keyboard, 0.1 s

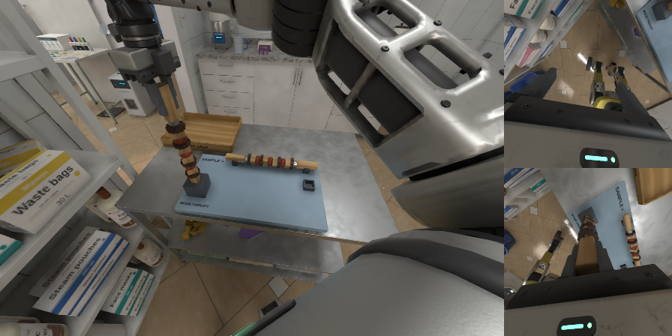R -199 189 379, 0 100 0, 38 0 93, 27. L -358 124 33, 0 100 0, 90 0 44, 110. Head -26 47. Camera 545, 0 73 69, 100 0 0

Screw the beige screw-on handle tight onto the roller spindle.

R> e4 x12
